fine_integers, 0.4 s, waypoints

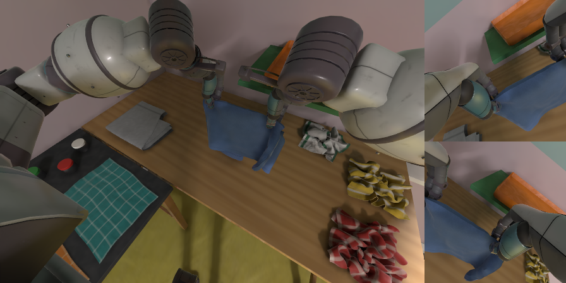R 575 19 300, -1 1 -100, 100 0 -1, 0, tips 24 50 152, 31 71 154, 6 70 154. L 580 218 300, 0 -1 -100, -100 0 0, 2, tips 23 -50 151, 29 -73 154, 6 -73 154. Base. Head 26 52. Camera 196 30 630, 56 27 -78, 43 -90 0
57515,1888,29984,-22159,-22111,17,0,2353,5008,15167,3126,7085,15436,599,6969,15372,57961,21769,29999,22184,-22200,115,210,2287,-5005,15148,2945,-7252,15425,623,-7258,15389,0,0,0,4490,9008

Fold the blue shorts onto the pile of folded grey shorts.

57441,2057,30041,-22190,-22133,61,0,2514,7513,14063,2944,5174,14632,672,6213,14994,57892,21968,30029,22168,-22189,165,0,2509,-7381,14145,2927,-5391,14711,661,-6388,15001,216,1479,2084,4488,9007
